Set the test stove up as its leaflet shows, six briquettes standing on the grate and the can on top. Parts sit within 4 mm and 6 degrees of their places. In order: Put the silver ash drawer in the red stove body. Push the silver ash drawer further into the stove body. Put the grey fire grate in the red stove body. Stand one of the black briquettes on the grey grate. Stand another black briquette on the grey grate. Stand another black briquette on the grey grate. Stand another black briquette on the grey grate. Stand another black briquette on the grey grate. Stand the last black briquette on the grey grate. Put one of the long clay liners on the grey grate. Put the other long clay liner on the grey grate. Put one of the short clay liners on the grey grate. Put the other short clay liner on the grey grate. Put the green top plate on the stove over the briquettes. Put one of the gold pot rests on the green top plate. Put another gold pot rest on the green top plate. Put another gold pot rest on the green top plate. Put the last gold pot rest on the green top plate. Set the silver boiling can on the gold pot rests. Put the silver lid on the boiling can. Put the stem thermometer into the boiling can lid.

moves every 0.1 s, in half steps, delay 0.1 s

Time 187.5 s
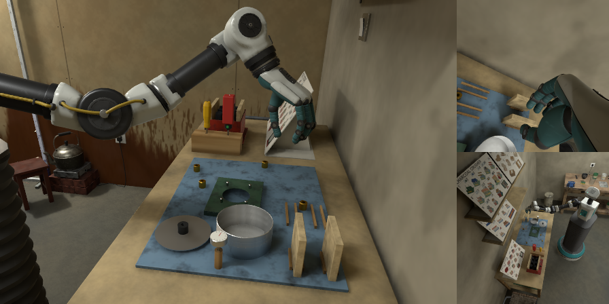C523 R538556410498600501594502467026t515526624i521567625m504567625r487568621l473569610e446545401

R516540443501478497500
R519562439501476497500
R518578442501476497500
R515586448501478497500
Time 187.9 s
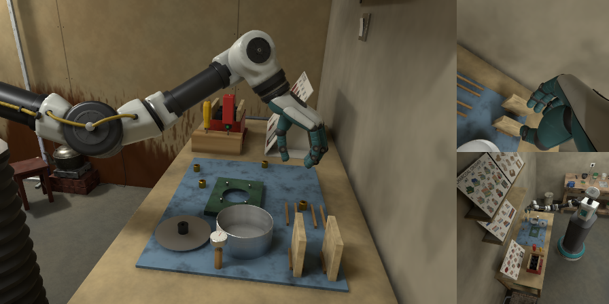C523 R542567398499600500598501483029t515524624i521569625m504568625r487569621l473571610e446549388

R510586462501484497500
R505582472499488498500
R502568482500492500500
R500550490
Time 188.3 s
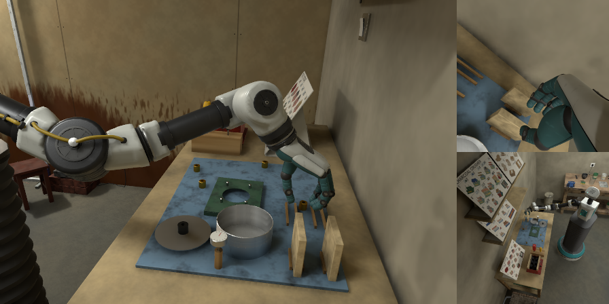C523 R545585390500600500600500494029t515524624i521569625m504568625r487569621l473571610e443554377

R498526497
hold
hold
hold
R496508501
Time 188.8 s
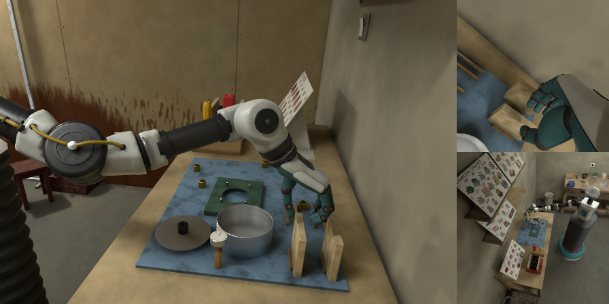C523 R546591389500600500600500495029t515524624i521569625m504568625r487569621l473571610e442555377

R496522501499498498500
R496532501
R496530498
R494524499
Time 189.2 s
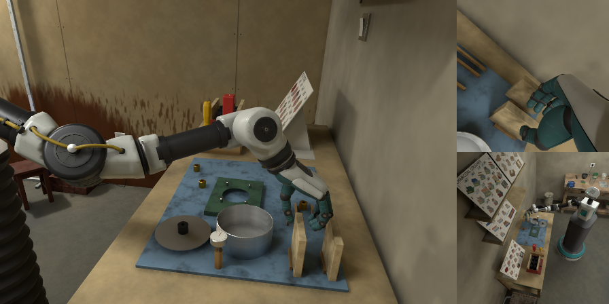C523 R546595390500600499600500496029t515524624i521569625m504568625r487569621l473571610e442557377

R494516499
R496506501
hold
R496496501
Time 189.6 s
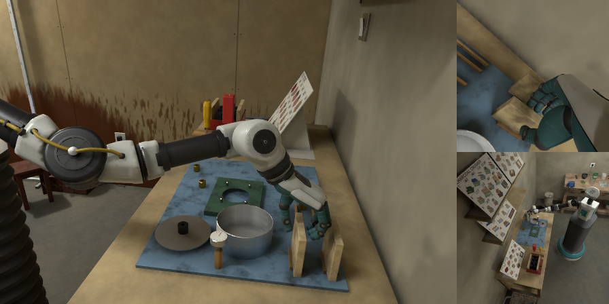C523 R546600390500600499600500496029t515524624i521569625m504568625r487569621l473571610e441558378

R494496499
hold
Rt500506500i500495500m500495500r500495500l500495500
hold
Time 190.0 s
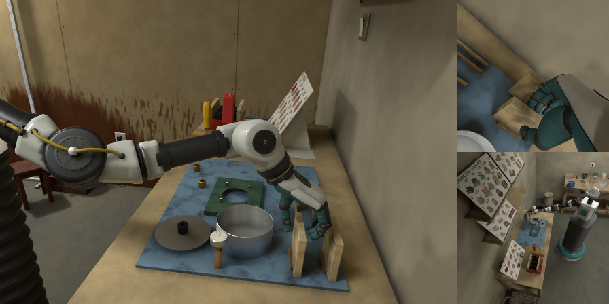C523 R546600390500600499600500496029t515524624i521569625m504568625r487569621l473571610e441558378

Rl500495500
Rt500505500i500495500m500495500r500495500l500494499
Rt500504500i500495500m500495500r500495500l500494500
Rt500504500i500495500m500495500l500494500
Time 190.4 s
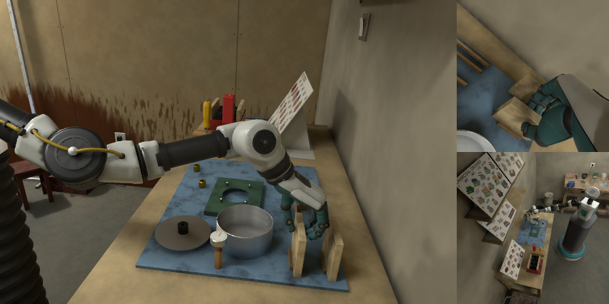C523 R546600390500600499600500496018t515531624i521563625m504563625r487564621l473565610e441558378

Rt500500499i500499500m500495500r500495500l500495500
Rt500504498i500498499m500499499r500495500
Rt501511496i500495498m500499498
Rt502518495i499492497m500498498l500499500
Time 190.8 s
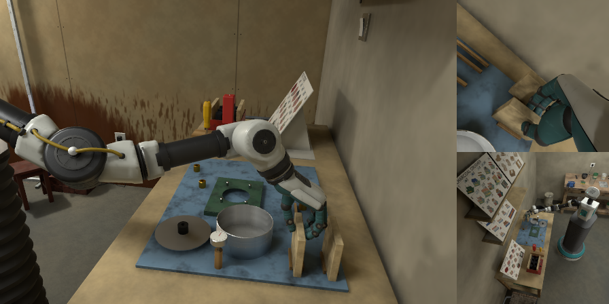C523 R546600390500600499600500496014t515531624i521560625m504559626r487558622l472558609e441558378

Rt502518494i499491497r501498499
Rt501517495m500496499r501497499
R496492501t501516495
R496476501
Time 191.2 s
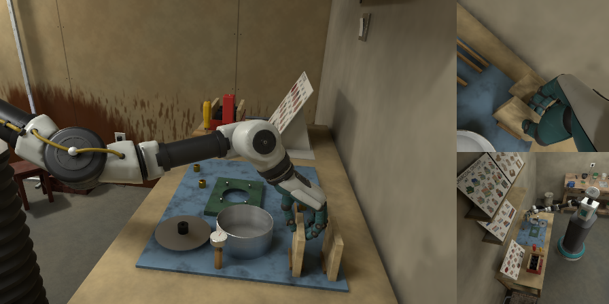C523 R546600390500600499600500496011t516534624i521560625m504559625r487557622l472557609e441558378

R496454501
R495428506502496499500
R491410516500490500500
R488396528500482500500
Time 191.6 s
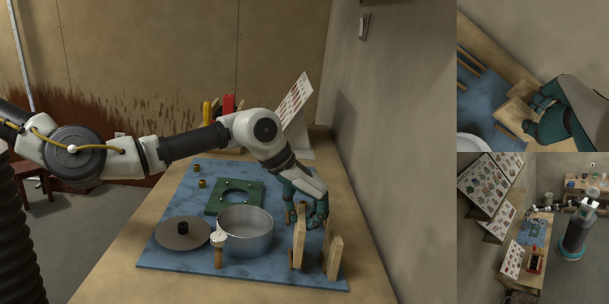C523 R546593390501600500600499497011t516534624i521561625m504559625r487557622l472557609e442556376

R485392542500476500500
R483396553500472500500
R481404561500468500500
R482422558500468500500
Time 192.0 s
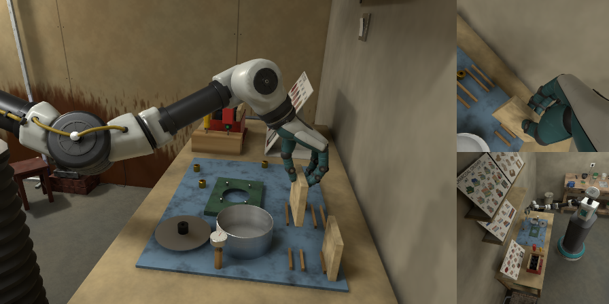C523 R544574397501600500599499510011t516534624i521561625m504559625r487556622l472557609e445550379

R485442552501470502500
R487462538501476502500
R489474527500484500500t499515495i500490497r500497499
R492486513
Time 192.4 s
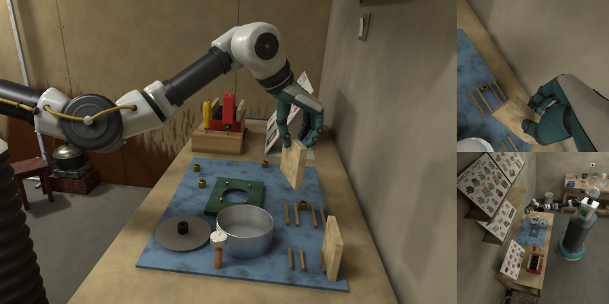C523 R541559410500600500594500534011t516534624i521561625m504559625r487556622l472557609e447545386

hold
R494496499502500499500
hold
R496494498
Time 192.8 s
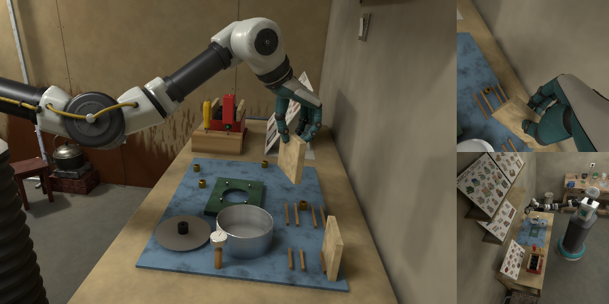C523 R541558411500600500593500537011t516534624i521561625m504559625r487556622l472557609e448545387

hold
B504499506
B510497517
B516496530
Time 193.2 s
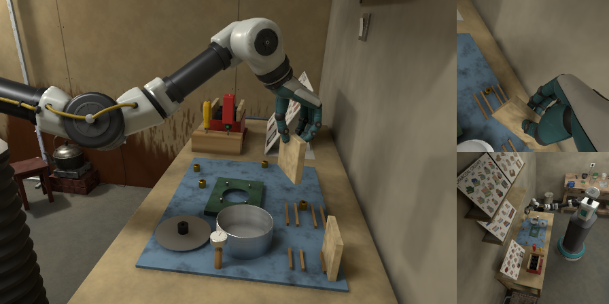C523 R541558413501600500593499537011t515534624i521561625m504559625r487556622l472557609e448545388

B523494541
B530493552
B535492560
Rt499515495r501496498 B538492567
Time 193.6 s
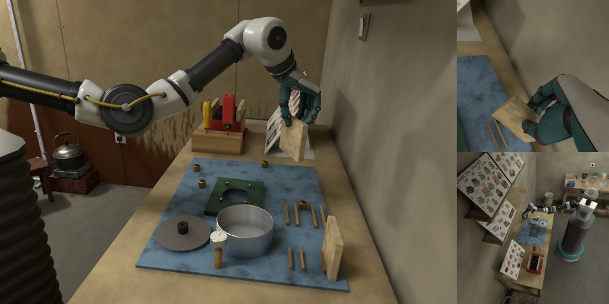C523 R547558444501600501588499548011t515534624i521561625m504559625r487556622l472557609e458544409

B541491572
B543491576
B543491578
B542491575
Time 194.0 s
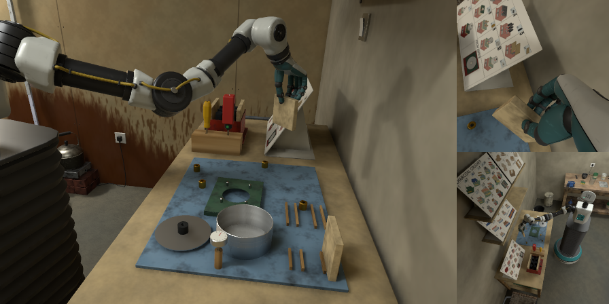C523 R549558502501600501575499566011t515534624i521560625m504559625r487556621l472557609e470545448

B541491572
B538492566
B533492559
B528493550
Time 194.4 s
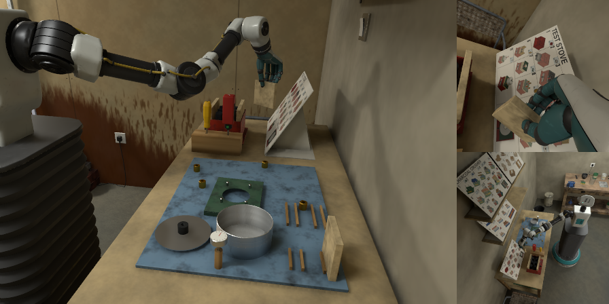C523 R540558554500600500561499579011t515534624i521560625m504559625r487556621l472557609e472545490

B523495541
B515496528
B508498515
hold
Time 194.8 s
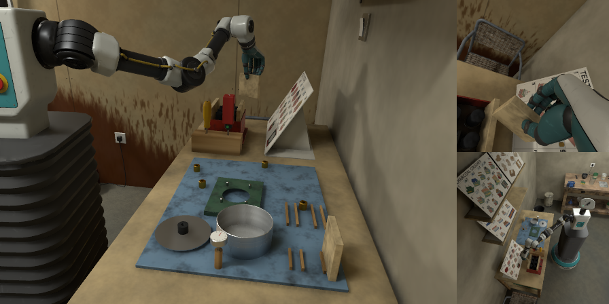C523 R526558592500600500548500588011t515534624i521560625m504559625r487556621l472557609e470545513

hold
hold
hold
hold
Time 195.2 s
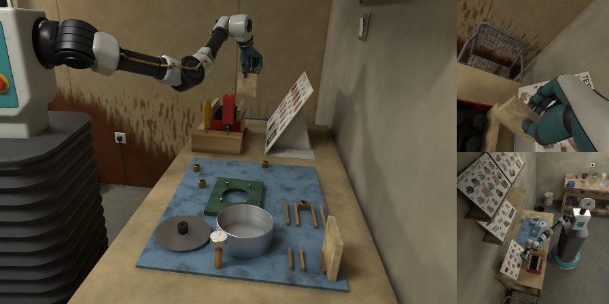C523 R525558593501600501548499588011t515534624i521560625m504559625r487556621l472557609e469545515

hold
hold
hold
hold
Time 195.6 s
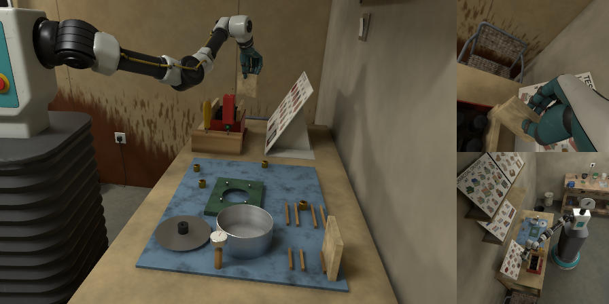C523 R525558594500600501548499588011t515534624i521560625m504559625r487556621l472557609e469545515

hold
R488496503500494500500
R477496513500486500500
R468496520500478500500t498515495m500497499r500497499
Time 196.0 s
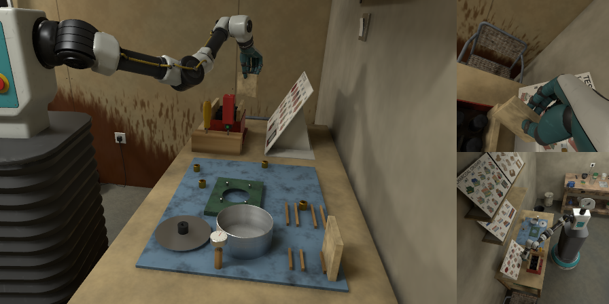C523 R524558594500600501546499589011t515534624i521560625m504559625r487556621l472557609e469545515

R463496523500474500500
R459498526500470500500
R459498528500468500500
R457500529500468500500
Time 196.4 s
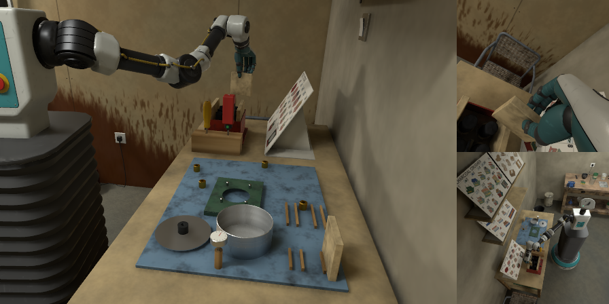C523 R517558599500600500529500596011t515534624i521560625m504559625r487556622l472557609e466543519

R458502527500470500500
R463506523502472499500
R471508518502478499500
R480512509500486500500
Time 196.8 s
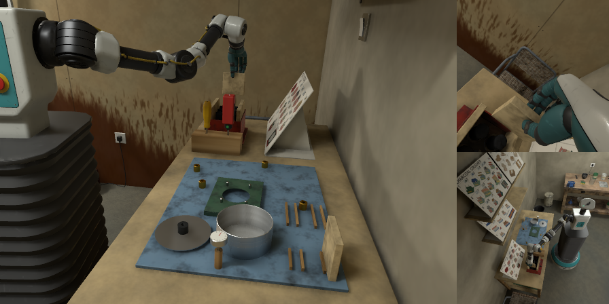C523 R510560606500600500507500600011t515533624i521560625m504559625r487556622l472557609e462540524

R488514503500494500500
R494508499
hold
hold
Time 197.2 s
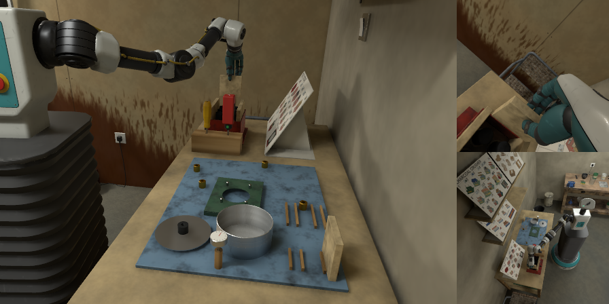C523 R507564608500600500500500600011t515533624i521560625m504559625r487556622l472557609e461541525

hold
R495504493
R494512492501502497500
R494516492
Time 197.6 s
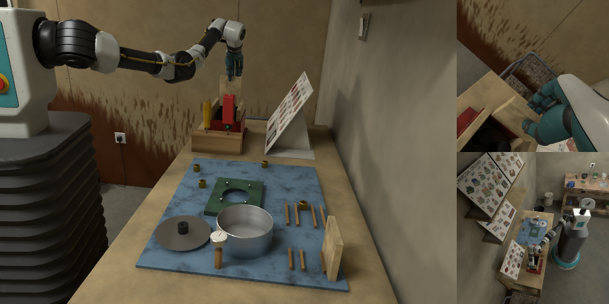C523 R507565608500600500501500600011t515533624i521560625m504559625r487556622l472557609e461541525

R497512495
hold
hold
hold
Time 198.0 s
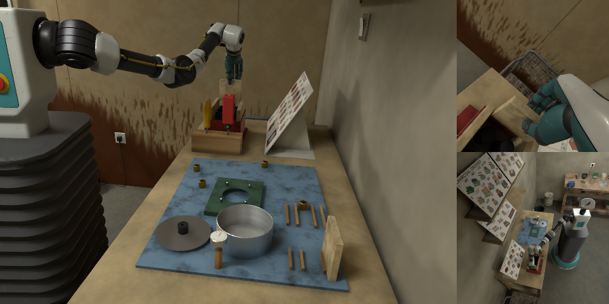C523 R507568607501600500501499600011t515533624i521560625m504559625r487556622l472557609e462545523

R497512495
R497530495
R498546497
R498552497
